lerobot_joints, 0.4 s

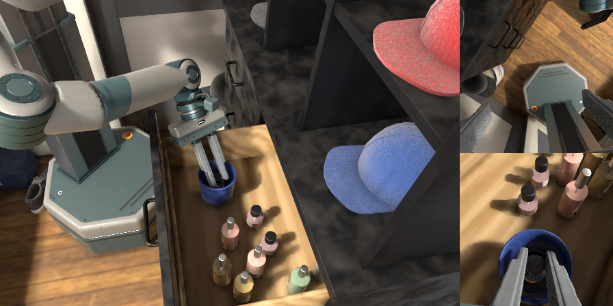R joints 73 21 -105 100 -143 84 -68, 662 -102 841, 52 -20 -83, -36 -93 0, 25. L joints 149 32 -112 133 -43 71 -97, 342 122 1267, 0 0 -100, 0 -100 0, 128. Torso joints 780. Camera 964 -531 1564, -34 54 -77, 83 55 2
{"right_j1.pos": 73.1, "right_j2.pos": 21.0, "right_j3.pos": -104.9, "right_j4.pos": 99.9, "right_j5.pos": -143.0, "right_j6.pos": 84.1, "right_j7.pos": -67.8, "right_grip.pos": 19, "left_j1.pos": 149.5, "left_j2.pos": 32.2, "left_j3.pos": -111.8, "left_j4.pos": 133.4, "left_j5.pos": -43.0, "left_j6.pos": 70.8, "left_j7.pos": -97.2, "left_grip.pos": 100, "t1.pos": 779.9}

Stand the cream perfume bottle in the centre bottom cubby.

{"right_j1.pos": 78.8, "right_j2.pos": 22.5, "right_j3.pos": -101.8, "right_j4.pos": 105.7, "right_j5.pos": -137.1, "right_j6.pos": 89.0, "right_j7.pos": -68.8, "right_grip.pos": 0, "left_j1.pos": 149.5, "left_j2.pos": 32.2, "left_j3.pos": -111.8, "left_j4.pos": 133.4, "left_j5.pos": -43.0, "left_j6.pos": 70.8, "left_j7.pos": -97.2, "left_grip.pos": 100, "t1.pos": 780.1}
